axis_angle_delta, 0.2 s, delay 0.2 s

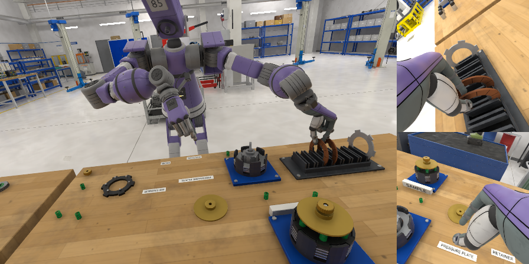R 533 46 167, 0 38 -93, 100 0 0, 9, tips 15 29 124, 15 64 126, 6 44 74, -10 40 66. L 546 472 105, 0 0 -100, 9 -100 0, 4, tips 15 -33 124, 16 -61 125, 7 -43 74, -10 -40 66. Base. Camera 1115 47 440, -91 2 -41, 7 99 -9

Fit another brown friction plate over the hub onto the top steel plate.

right gripper: 0.9; thumb: 0.0 0.0 0.0; index: 0.0 0.1 0.0; middle: 0.0 0.0 0.0; ring: 0.0 0.0 0.1
left position: 0.0 0.0 0.0; gripper: 0.0; thumb: -0.1 -0.4 0.0; index: 0.0 0.5 0.0; middle: 0.0 0.0 0.0; ring: 0.0 -0.1 -0.1
base: 0.0 0.0 0.0
